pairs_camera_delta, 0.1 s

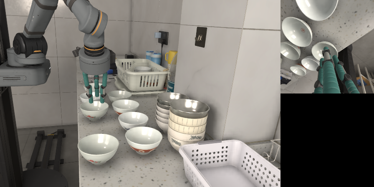R -165 15 840, -9 76 64, 10 65 -75, 32. Camera 394, 5 -95 -31

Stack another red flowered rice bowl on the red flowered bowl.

position x=-5 y=+19 z=-20 rotation rx=-0.1 ry=-3.7 rz=-1.4
